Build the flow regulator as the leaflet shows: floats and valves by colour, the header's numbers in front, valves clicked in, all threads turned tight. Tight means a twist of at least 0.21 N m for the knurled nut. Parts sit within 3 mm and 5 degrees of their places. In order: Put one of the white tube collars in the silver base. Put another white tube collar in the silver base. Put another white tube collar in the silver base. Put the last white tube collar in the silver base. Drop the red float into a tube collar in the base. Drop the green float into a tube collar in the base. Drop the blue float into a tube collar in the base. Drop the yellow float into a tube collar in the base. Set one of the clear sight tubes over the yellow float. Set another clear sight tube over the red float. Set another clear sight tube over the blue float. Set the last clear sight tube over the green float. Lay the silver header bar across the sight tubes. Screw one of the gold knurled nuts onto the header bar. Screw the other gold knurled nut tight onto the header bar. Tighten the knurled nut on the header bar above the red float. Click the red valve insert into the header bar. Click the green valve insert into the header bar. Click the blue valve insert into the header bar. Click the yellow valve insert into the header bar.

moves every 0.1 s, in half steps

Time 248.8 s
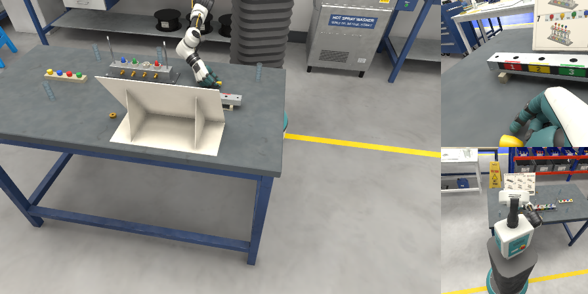C545 R496701554576566500501500400016t515525625i516569625m507544574r490540566l478539560e476645653

hold
Rt499500499
R503498504
R505498503500502500500t500506500i500495500
Rt500505500
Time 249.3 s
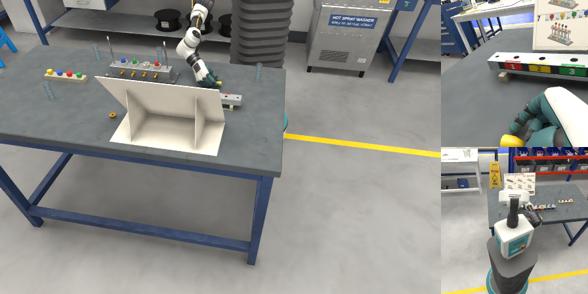C545 R497701554575566500500500400013t515527625i516566626m507544574r490540566l478539560e476646653

Ri500495500
Rt500505500i500495500
Ri500495500
Rt499505500i500494500
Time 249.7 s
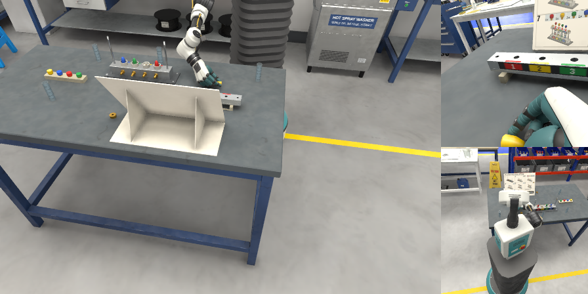C545 R497701554575566500500500400007t515531625i515562626m507544574r490540566l478539560e476646654

Rt500503499i501496499
Rt500508497i501492497m500500498r500501498l501501498
Rt501513495i502488495m500500497r500500497
Rt500510497i501492497m500500497l501501497
